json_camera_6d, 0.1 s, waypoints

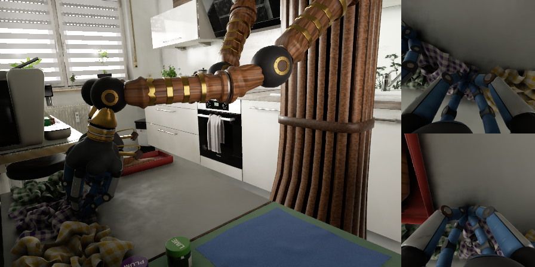R -294 161 825, 0 98 19, -9 19 -98, 5, tips 0 -12 179, 11 0 179, 0 13 179, -13 0 179. L -285 179 666, -29 94 19, 95 30 -6, 5, tips 0 12 179, 13 0 179, 0 -13 179, -13 0 180. Base. Camera 1100, -5 -97 -22
{"right": {"position": [-0.294, 0.161, 0.825], "rotation": [0.996, 0.021, -0.090, -0.093, 0.186, -0.978], "gripper": 0.005, "thumb": [0.000, -0.012, 0.179], "index": [0.011, 0.000, 0.179], "middle": [0.000, 0.013, 0.179], "ring": [-0.013, 0.000, 0.179]}, "left": {"position": [-0.285, 0.179, 0.666], "rotation": [0.110, -0.162, 0.981, 0.951, 0.303, -0.057], "gripper": 0.005, "thumb": [0.000, 0.012, 0.179], "index": [0.013, 0.000, 0.179], "middle": [0.000, -0.013, 0.179], "ring": [-0.013, 0.000, 0.180]}, "base": [0.000, 0.000, 0.000]}

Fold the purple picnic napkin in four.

{"right": {"position": [-0.294, 0.164, 0.827], "rotation": [0.997, 0.019, -0.078, -0.080, 0.188, -0.979], "gripper": 0.004, "thumb": [0.000, -0.012, 0.179], "index": [0.012, -0.001, 0.179], "middle": [0.000, 0.011, 0.178], "ring": [-0.013, 0.000, 0.179]}, "left": {"position": [-0.285, 0.183, 0.667], "rotation": [0.110, -0.161, 0.981, 0.951, 0.304, -0.057], "gripper": 0.004, "thumb": [0.000, 0.011, 0.179], "index": [0.012, 0.000, 0.179], "middle": [0.000, -0.012, 0.179], "ring": [-0.012, 0.000, 0.179]}, "base": [0.000, 0.000, 0.000]}
